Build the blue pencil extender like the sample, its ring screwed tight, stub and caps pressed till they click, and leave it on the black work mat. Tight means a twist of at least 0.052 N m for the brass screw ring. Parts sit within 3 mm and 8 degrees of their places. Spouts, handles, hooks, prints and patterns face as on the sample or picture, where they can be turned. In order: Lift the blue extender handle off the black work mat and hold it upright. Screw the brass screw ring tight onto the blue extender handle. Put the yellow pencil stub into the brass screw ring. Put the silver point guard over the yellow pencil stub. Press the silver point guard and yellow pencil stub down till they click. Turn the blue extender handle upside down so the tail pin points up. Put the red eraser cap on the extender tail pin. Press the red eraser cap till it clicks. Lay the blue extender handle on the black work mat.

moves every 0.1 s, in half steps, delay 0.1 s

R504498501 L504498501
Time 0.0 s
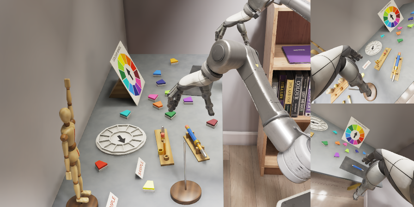C531 R570700689500600500408500538104t509490633i525612635m507613635r489613631e629669756 L520691556500600500592500462104t509510633i525388635m507387635r489387631e586689485

R504496501 L504494501
R502486501e500490500 L504486501e499486502
R502474501e500478500 L502474501e498474499
R504464501e498470499 L504464501e498466501
R504456501e498464499 L504454501e498458501
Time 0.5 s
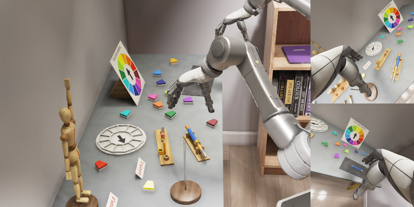C531 R570695689500600500408500538104t509490633i525612635m507613635r489613631e629664756 L520686556501600500592500462104t509510633i525388635m507387635r489387631e586684485

R503454503e500460500 L504452501e499454502
R501456502e500460500 L502456501e500456500
R502460501e498462499 L504458501e500458500
R502460501e498464499 L504458501e500460500
R504462501e500466500 L504460499e499462502
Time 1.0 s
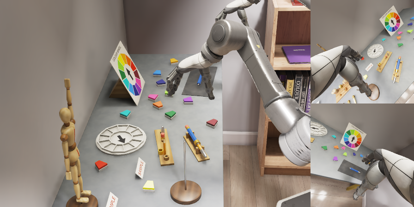C531 R570683689500600500408500538104t509490633i525612635m507613635r489613631e629653756 L520674556501600500592500462104t509510633i525388635m507387635r489387631e586672485

R504466501e500470500 L502466501e498466501
R504470501e498472501 L504468501e498468499
R504464501e498466501 L504462501e500462500
R504456501e500460500 L504456501e500458500
R504460501e500464500 L504462501e498462501
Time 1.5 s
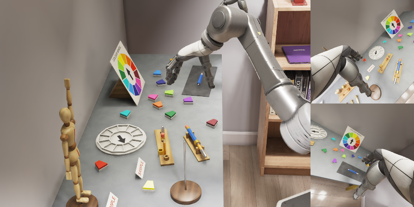C531 R570674689500600500408500538104t509490633i525612635m507613635r489613631e630643756 L520665556501600500592500462104t509510633i525388635m507387635r489387631e586663485

R502462501e498466499 L504462501e498462501
R502462501e498466499 L502460501e500460500
R504464501e500468500 L504462501e500462500
R504468501e499472502 L504468501e498468499
R504464501e498468501 L504464501e498466501
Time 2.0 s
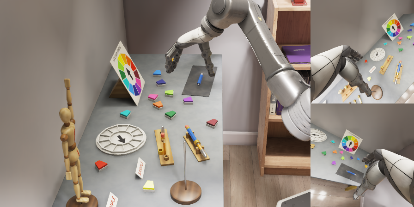C531 R570664689500600500408500538104t509490633i525612635m507613635r489613631e629634756 L520656556501600500592500462104t509510633i525388635m507387635r489387631e586653485

R502458501e500460500 L504456501e498458501
R502464501e500466500 L504462499e500462500
R503468503e499472502 L504468499e500468500
R504466501e499468502 L504466501e498466499
R504468501e499468502 L504468501e498466499
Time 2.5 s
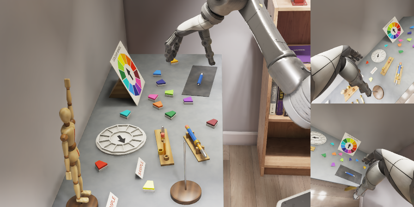C531 R570655689500600500408500538104t509490633i525612635m507613635r489613631e630624756 L520646556501600500592500462104t509510633i525388635m507387635r489387631e586644485

R504478501e499476502 L504476501e498476499
hold
hold
hold
hold
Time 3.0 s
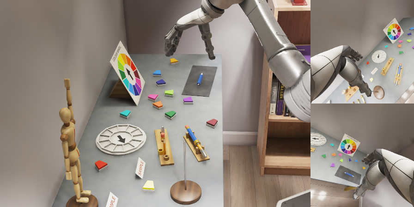C531 R570652689500600500408500538104t509490633i525612635m507613635r489613631e630621756 L520643556501600500592500462104t509510633i525388635m507387635r489387631e586641485

hold
B500500501
B495503510
B487508526
B480512542
B477513548
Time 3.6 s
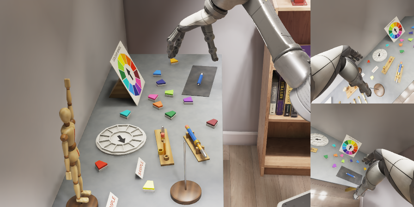C531 R568653682500600499406501534104t509490633i525612635m507613635r489613631e623621748 L525643546501600500594499467104t509510633i525388635m507387635r489387631e599641475

B478512544
B485508529
hold
hold
hold
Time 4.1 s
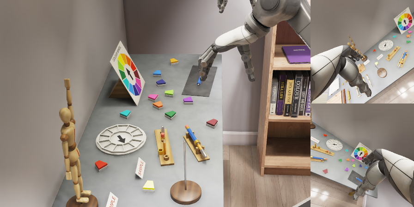C531 R569652660500600501403500523104t509490633i525612635m507613635r489613631e617622738 L540643521500600501597500477104t509510633i525388635m507387635r489387631e616640463

hold
hold
hold
hold
hold
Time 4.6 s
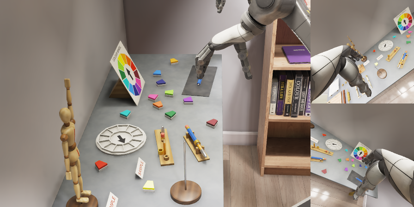C531 R568652661500600500403500523104t509490633i525612635m507613635r489613631e616621737 L540643521500600501597500477104t509510633i525388635m507387635r489387631e616641463

hold
hold
hold
Ri498500500m499486499r500495501
Ri495500500m498458489r499471498
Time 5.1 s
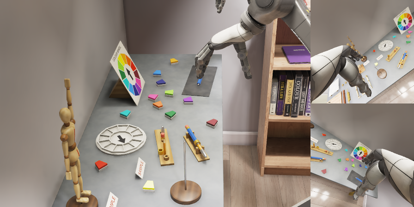C531 R568652662500600500403500523104t509490633i525612635m506612635r489613631e616621737 L539643522500600500597500477104t509510633i525388635m507387635r489387631e616641463

Ri493500500m499441463r499437474
Ri494500499m501454449r500440447
Rm501479460r505467450
Rr502493472
Rr500499491
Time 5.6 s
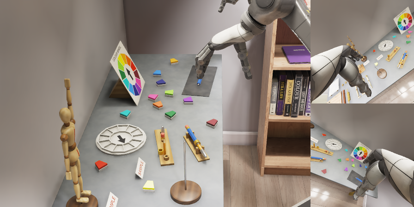C531 R568652662500600500403500523071t509490633i517608636m506547583r489543580e616621737 L539643522500600500597500477104t509510633i525388635m507387635r489387631e616641463

Rr500500494
Rr500501495
Rr500501497 Lr500505501
Lr499529498
Li501500500r499563474
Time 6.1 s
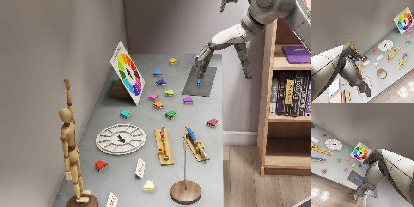C531 R568652661500600500403500523071t509490633i517608636m506547581r489544571e616621737 L539643522500600501597500477104t509510633i525388635m507387635r489391632e616641463

L504498501r501560447
Lr505531448
Lr502505470
Lr500501490
Lr500501495
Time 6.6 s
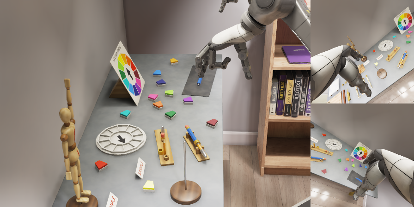C531 R568652661500600500403500523071t509490633i517608636m506547581r489544571e616621737 L539643522500600500597500477104t509510633i526388635m507387635r490455575e616641463

R500506506t501505501i499500500e505498504 L498504508t501495501i500503501m500503500
R493524517t501508501i499497500e517496513 L485518525500498500500t501492501i500507501m500506500
R487544532t502510501i500494500e527510524 L471532544499496498500t502490500i500510500m500509500
R479564546t501510500i500491500e529532531 L459546559499496498500t502490500i500510499m500510500
R473574553t501510499i500491499 L450556567t502490500i500509499m500511500e428536534
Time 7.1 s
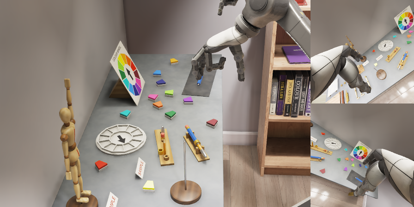C531 R566657664500600501403500523061t510498634i516603636m506547581r489544571e619621740 L536647526502600500598498478091t510502634i526396636m506394635r489456571e613638464

R473578553t502509496i500491496 L447562573500498500500t502490500i500509500m500511500
R474576551t502509493i500491493e528554528 L449566571t502490500i500510500m500511500
R476576551t502509491i500491491e525560523 L452566570500498500500t502490500i500510500m500510500
R476576551t502509492i500491492 L452566568t502490500i500510500m500510500
R476576551t502510495i501491495 L452568568499498502500t502491500i500511500m500511500
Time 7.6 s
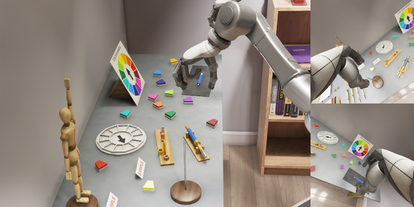C531 R557680679501600500403501523034t514516626i516585627m506547581r489544571e628637749 L520666546504600500598496481056t513484634i526413635m506413635r489456571e591653478

R476578551t501508498i501490498 L453570566500498500500t501491500i500511500m500511500
R474578549t501506499i501494499 L453572566500498500500t500498500i500501500m500501500
R474578549i501495500 L453574564t501487497i499507499m500507498r500500499
R474578549t500503500 L454576560499498502500t500501500i500502500m500503500r500500501
R474576549t500501501i500499500 L457578557500498500500t500499500i500504500m500504500r500500501
